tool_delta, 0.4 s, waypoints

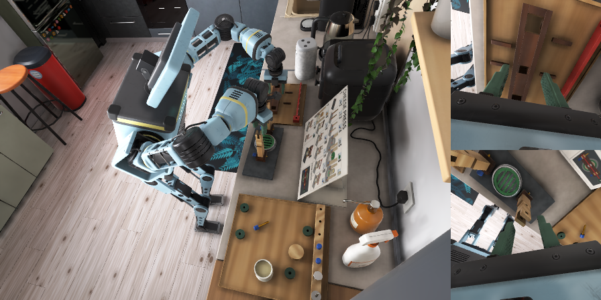R -12 884 717, 0 100 0, 62 0 -78, 41. L 87 1053 1087, 0 100 -1, 97 0 -24, 57. Base. Camera 2028, -14 81 57, 99 17 0

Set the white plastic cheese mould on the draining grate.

R397604520499499500545 L500500500
